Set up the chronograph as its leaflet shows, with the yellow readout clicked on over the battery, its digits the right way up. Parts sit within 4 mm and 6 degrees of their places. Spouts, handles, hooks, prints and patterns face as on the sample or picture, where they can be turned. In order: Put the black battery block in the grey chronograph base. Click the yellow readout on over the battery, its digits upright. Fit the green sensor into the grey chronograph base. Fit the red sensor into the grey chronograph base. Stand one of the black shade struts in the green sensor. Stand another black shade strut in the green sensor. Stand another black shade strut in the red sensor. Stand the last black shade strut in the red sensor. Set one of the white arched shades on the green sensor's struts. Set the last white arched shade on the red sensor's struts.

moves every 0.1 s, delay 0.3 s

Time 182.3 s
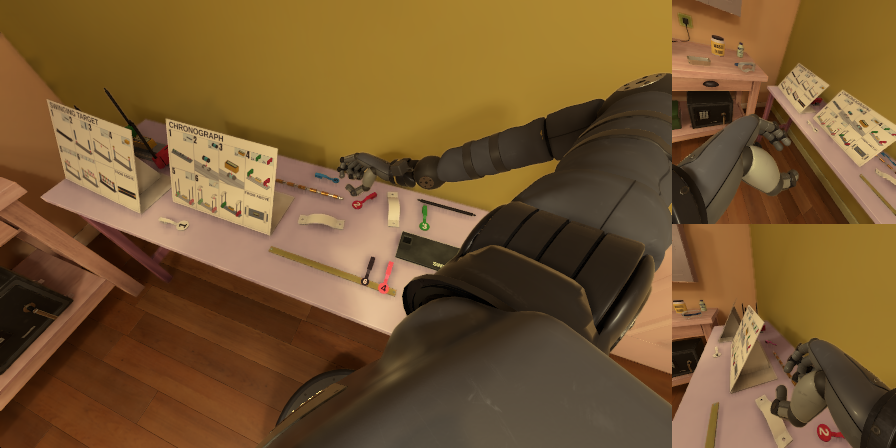C554 R501633378432573489454469583011t518528607i518566608m506544574r490540566l479539559e597555332 L372610255547558567582499443038t515480624i524427626m506427625r490460566l479461559e391536149 E460554

R530523511500510490500e514553455
R536519511500512490500e509551453
R539518513500515490500e502546456
R540517513499516491500e497539462
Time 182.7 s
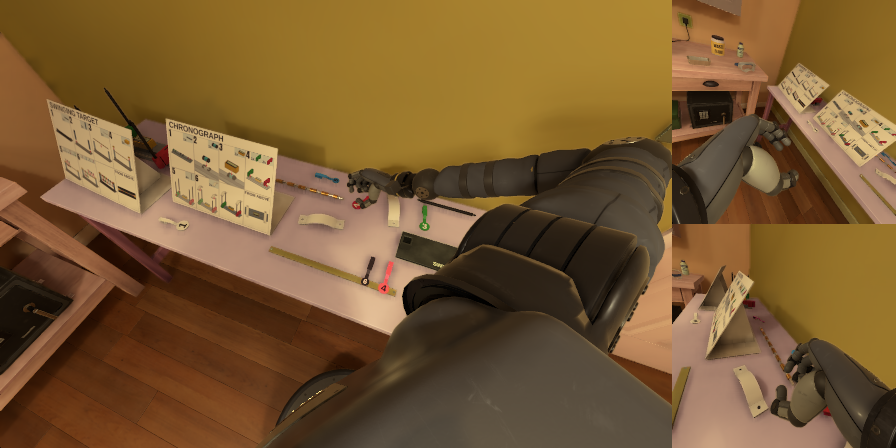C554 R511650382447585497454474585011t518528607i518566608m506544574r490540566l479539559e601573323 L372610255547558567582499442038t515480624i524427626m506427625r490460566l479461559e391536149 E460554

R539514512498516491500e495530470
R539513510497516491500e494523477
R540511510497516492500e494518482
R541510509497515492500
